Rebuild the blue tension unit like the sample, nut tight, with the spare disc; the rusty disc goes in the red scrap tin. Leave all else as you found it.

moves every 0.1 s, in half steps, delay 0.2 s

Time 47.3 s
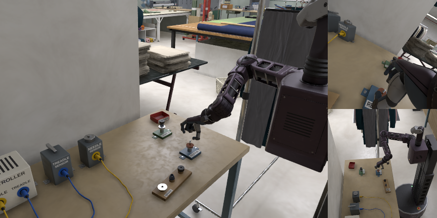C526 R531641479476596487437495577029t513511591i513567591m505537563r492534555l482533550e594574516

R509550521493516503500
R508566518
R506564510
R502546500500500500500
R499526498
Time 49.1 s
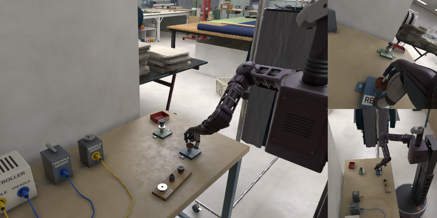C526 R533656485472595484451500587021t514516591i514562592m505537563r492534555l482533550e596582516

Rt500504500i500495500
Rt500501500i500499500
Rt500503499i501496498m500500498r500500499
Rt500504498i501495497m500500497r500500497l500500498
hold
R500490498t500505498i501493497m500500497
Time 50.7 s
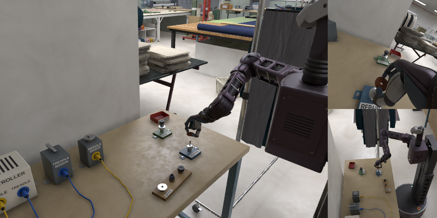C526 R533641486472595484451500587017t514518591i514558593m505537555r492534550l482533545e598573518

R453492602506508508500e521492507
R452498606506508508500r499501499l500501500e510498502
R452498606506508510500
R453498604508508510500
R455498604508508510500
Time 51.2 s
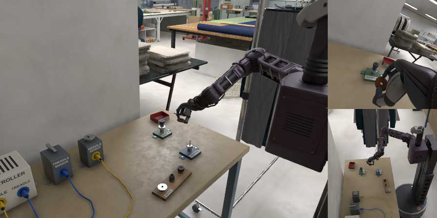C526 R522637510465593490456493590017t514518591i514558593m505538554r492535549l482534544e603567519

R452500606508508508500
R452500606506508508500
R452502606508508510500
R453504604508508510500e455524481
R456524599508508510500
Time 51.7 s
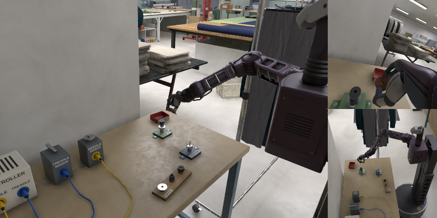C526 R510637537458591498463486592017t514518591i514558593m505538554r491535548l482535544e599571518

R459546587508508510500
R470574565
R480586541
R490580516
R495562503
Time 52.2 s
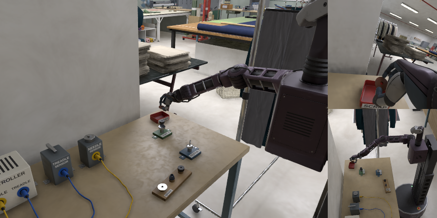C526 R501647560452588504469479593017t514518591i514558593m505538554r491535548l482535544e585583510

R499536496
hold
hold
Rt498504499
hold
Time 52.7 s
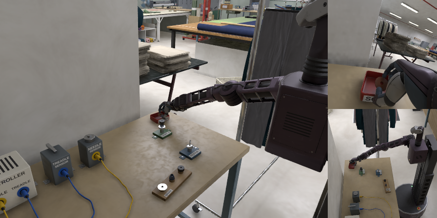C526 R500658561452588505469478593017t514518591i514558593m505538554r491535548l482535544e576598499

Rt500502499i501496498
R500496498t501500500i500501500
Rt501498500i500502500
Rt500495500i499505500
Rt499492500i498510500m500500502r500500501l500500501
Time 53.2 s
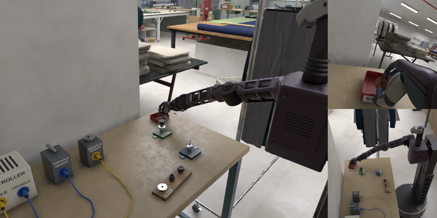C526 R500658561452588505469478593018t514518591i514559592m505538554r491535548l482535544e576598499

Rt498494499i499508499m500499504r500500503
R501488496t498496499m500499506l501498503
R501470496t498498499i500501499m500499506r500500503l501498503
R502444492t500499500l500500503e539440554
R502422482t501500500r500500502l500500502
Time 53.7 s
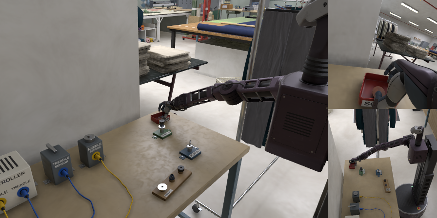C526 R500657561452588505469478593029t512511591i513568592m505537559r491535551l482534546e577597499

R501414461500498500500t501501500
R503424437500494498500t501501500r500500502l500500501
R502446412499488496500l500500501
R504470398497480493500
R503488390496476493500m500500501r500499501
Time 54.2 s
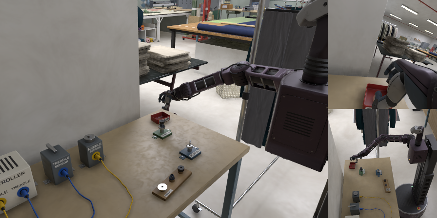C526 R500639553452588504468478592028t513511591i513568591m505536562r491535554l482533549e588581512

R504498386496476493500
R502502385496480493500
R503502384497480493500
R503500384497480493500
R503500384497480493500e483486494
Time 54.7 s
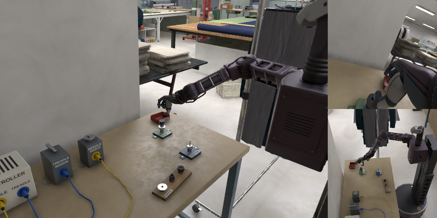C526 R501637523458590493450483585028t513511591i513568591m505536563r491534555l482533549e593574515

R502500385497482493500
R502500385497482493500
R502500385497482493500
R502500385497482493500
R504500386497482493500
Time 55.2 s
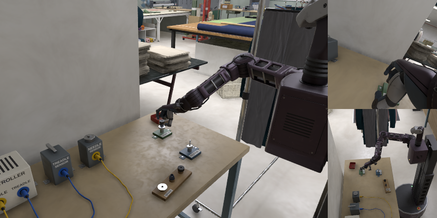C526 R502637497463592486437487577028t513511591i513568591m505536563r491534555l482533549e589572513

R504498388497482495500
R502498385497480495500
R502500387497482493500
R502500385497482493500e448496459
R502500385497482495500e449496455
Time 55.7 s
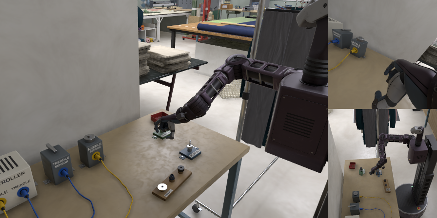C526 R503637469471593479425491566028t513511591i513568591m505536563r491534555l482533549e580572508

R503498384497480495500
R502500385497480493500
R503506390497480493500
R504520398497480493500
R501540416497484495500e470548454
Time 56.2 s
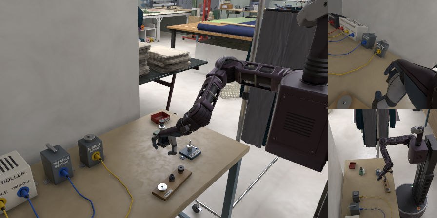C526 R504637441480594473415497553028t513511591i513568591m505536563r491534555l482533549e567572496

R501562436e487590466
R501572461e505610479
R502566482e515598487
R501548494e516564493
R502526499e511532498
